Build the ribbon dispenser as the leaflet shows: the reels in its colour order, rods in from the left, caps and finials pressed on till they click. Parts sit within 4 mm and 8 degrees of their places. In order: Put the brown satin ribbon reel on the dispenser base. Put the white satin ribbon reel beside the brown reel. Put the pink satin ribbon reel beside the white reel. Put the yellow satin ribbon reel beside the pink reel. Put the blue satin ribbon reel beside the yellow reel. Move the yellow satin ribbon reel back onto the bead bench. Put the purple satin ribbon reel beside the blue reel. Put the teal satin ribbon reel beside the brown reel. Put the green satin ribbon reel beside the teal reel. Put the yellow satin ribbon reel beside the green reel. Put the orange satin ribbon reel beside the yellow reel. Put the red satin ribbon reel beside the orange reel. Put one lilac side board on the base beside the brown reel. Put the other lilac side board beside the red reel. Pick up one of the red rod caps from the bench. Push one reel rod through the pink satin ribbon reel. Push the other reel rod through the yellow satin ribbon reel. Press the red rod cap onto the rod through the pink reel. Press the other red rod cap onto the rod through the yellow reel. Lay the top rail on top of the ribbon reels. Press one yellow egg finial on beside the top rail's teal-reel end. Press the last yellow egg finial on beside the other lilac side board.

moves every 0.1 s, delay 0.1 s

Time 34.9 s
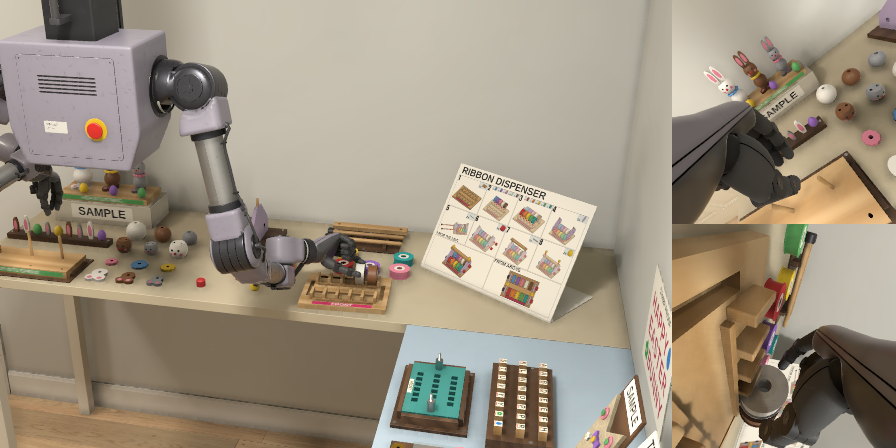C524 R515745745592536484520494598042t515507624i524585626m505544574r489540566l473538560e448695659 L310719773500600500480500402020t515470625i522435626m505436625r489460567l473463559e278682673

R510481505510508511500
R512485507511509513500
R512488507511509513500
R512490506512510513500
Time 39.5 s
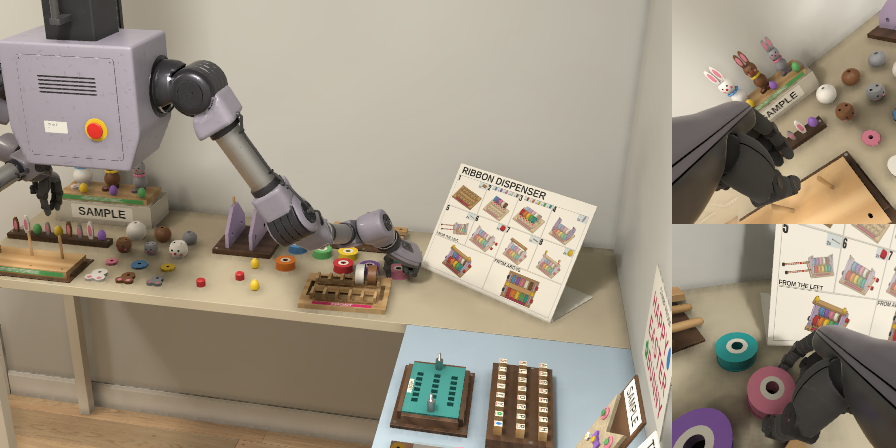C524 R543758760489593534597502526032t514513624i523576625m505544572r489540564l473538558e476685677 L310719773500600500480500402020t515470625i522435626m505436625r489460567l473463559e278682673

R499483499498499498500t505536491i497466489m500500497r500500497l500500498
R495476498496496496500m500500497l500500498
R490478497493493492500i497466488m500500497r500500497l500500498
R486483496491490489500t508536490m500500497r500501497l500500498
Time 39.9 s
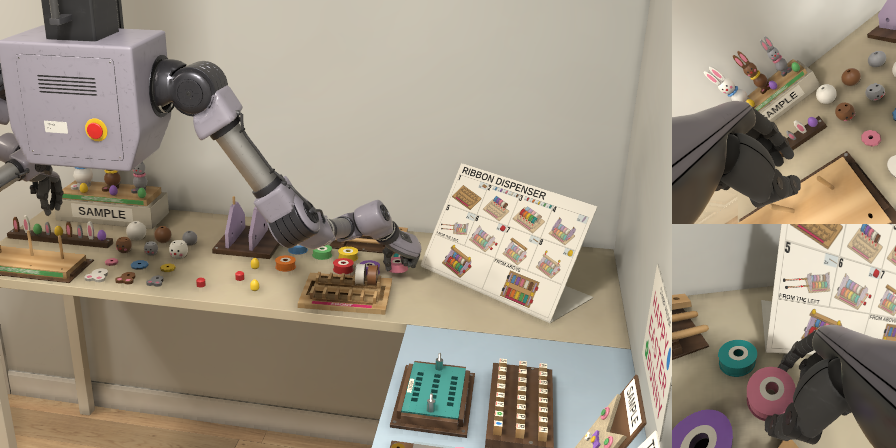C524 R542751759492595530596499530030t511514624i523575625m505544569r489540561l473538555e478684673 L310719773500600500480500402020t515470625i522435626m505436625r489460567l473463559e278682673

R484485496490489488500
R485485496490489488500m500500497r500501498l500501498
R486485496490489489500
R485486496490489488500m500500497r500501498l500501498
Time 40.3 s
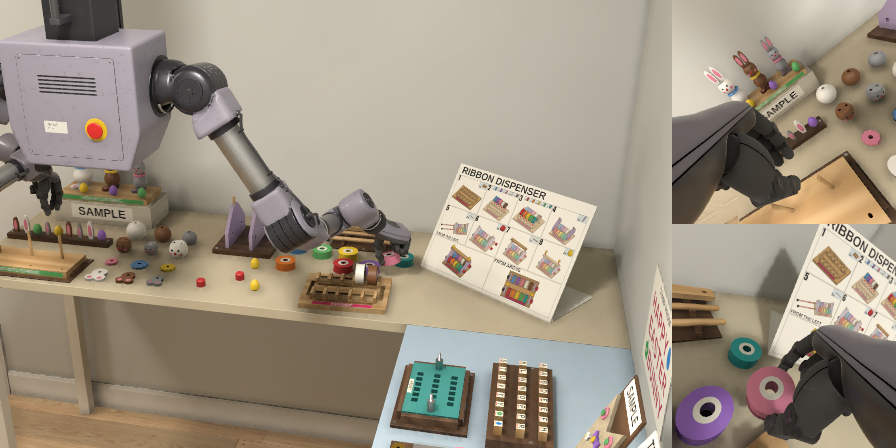C524 R536745757505599516589488544030t513515624i523576625m505544565r488541557l473538553e476684667 L310719773500600500480500402020t515470625i522435626m505436625r489460567l473463559e278682673

R485487496490489488500
R485488496490489488500
R486489496490489489500t508535490m500501499r500501500l500501499
R485489495490489488500
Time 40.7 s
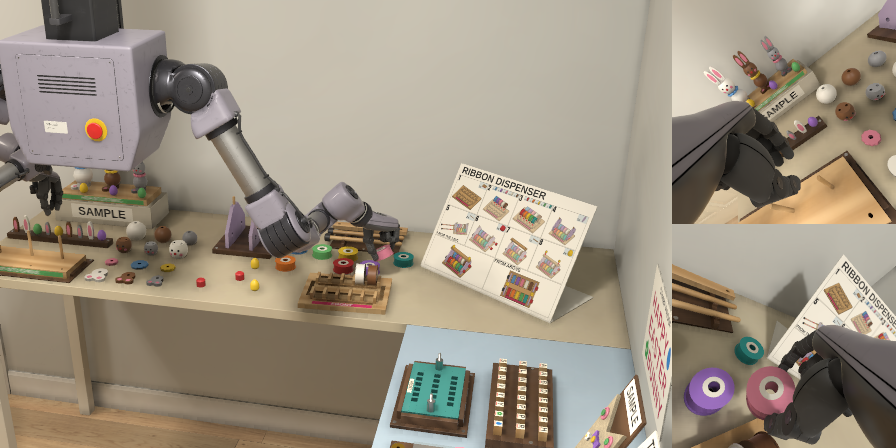C524 R531739755521598503578481560030t513515624i523576625m505544563r488542556l472539552e473685663 L310719773500600500480500402020t515470625i522435626m505436625r489460567l473463559e278682673

R485491495490490488500
R485492495490490488500
R485492495489489488500
R485493495490489488500
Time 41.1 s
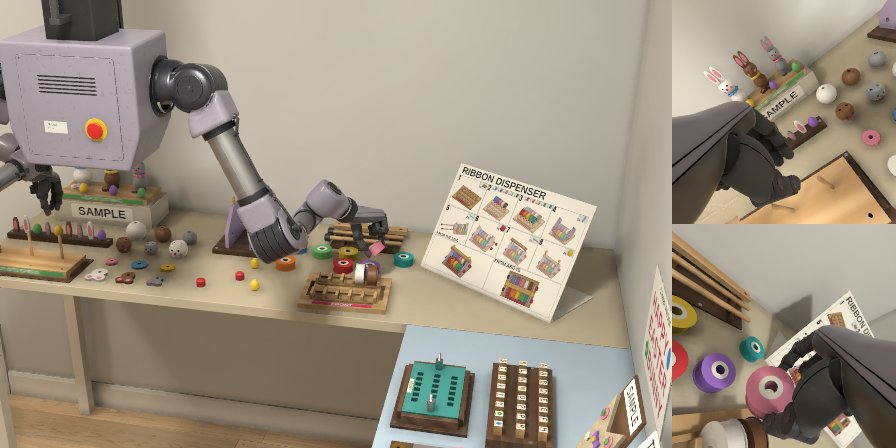C524 R525735753538592494564478574031t515514624i523576625m505545563r488543556l472540551e468688660 L310719773500600500480500402020t515470625i522435626m505436625r489460567l473463559e278682673

R484493495490489488500
R484494495490489489500
R485495495490489489500
R486496495490489488500
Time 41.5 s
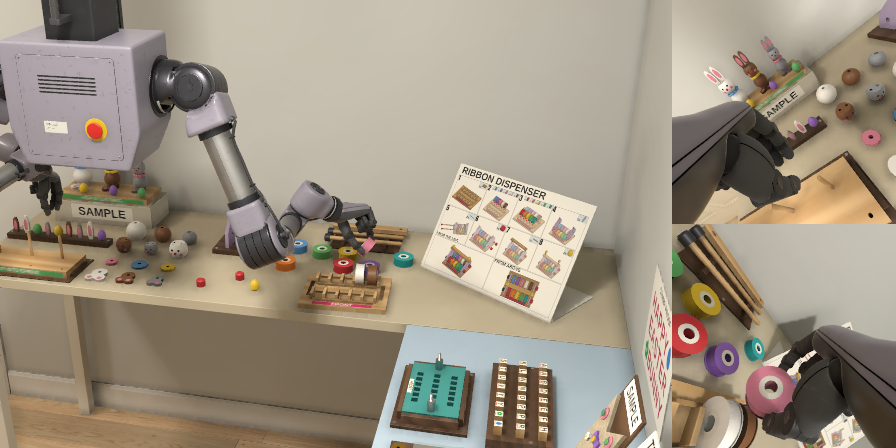C524 R519732750556582488546481587031t515514624i523576625m505545563r488543556l472540551e460690656 L310719773500600500480500402020t515470625i522435626m505436625r489460567l473463559e278682673

R485497494490490488500
R485499494490490488500
R485502494490489488500
R486509494490489489500
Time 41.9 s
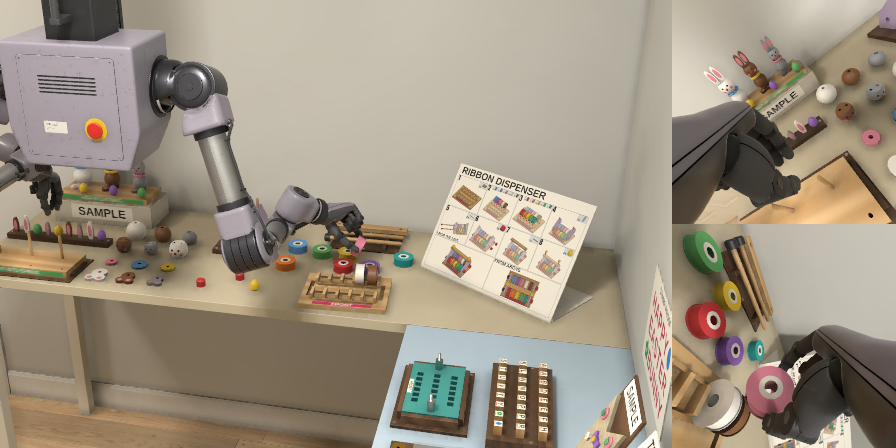C524 R514730748570570487531487594031t515514624i523576625m505545563r488543556l472540551e455691654 L310719773500600500480500402020t515470625i522435626m505436625r489460567l473463559e278682673

R487519494491490489500
R490525495493493491500
R494527497496495495500
R497520499
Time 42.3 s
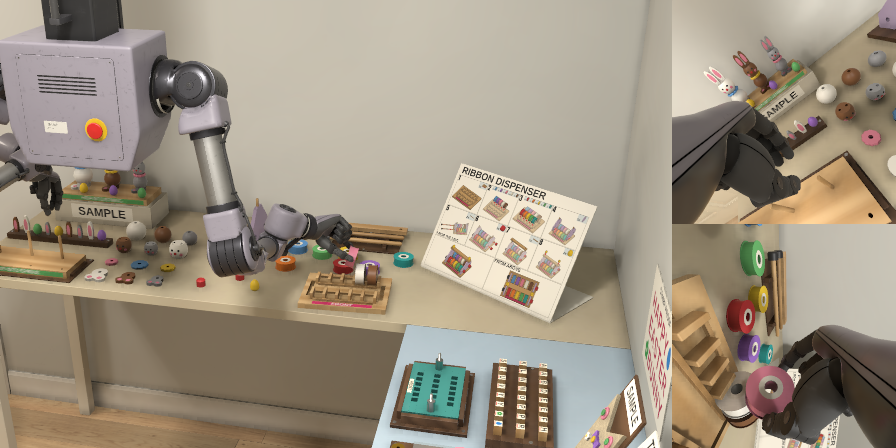C524 R509738746581558488518495598031t515514624i523576625m505545563r488543556l472540551e447693651 L310719773500600500480500402020t515470625i522435626m505436625r489460567l473463559e278682673

R500510500500499500500
R500503500
hold
hold
R500504501500502501500
